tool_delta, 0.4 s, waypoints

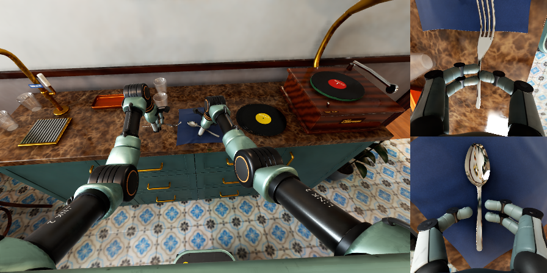R -7 650 568, -20 94 28, 46 -16 87, 20, tips 0 -19 129, 12 18 131, -12 18 130. L -217 592 547, 11 96 25, 5 24 -97, 0, tips 0 10 129, 12 -7 131, -12 -7 131. Base. Camera 1559, 0 78 62, 100 0 0

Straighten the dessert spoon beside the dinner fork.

R500500501500500500488t500506500i500493500m500493500 L500500500500500500501t500495499i500508494m500508494 B500500500
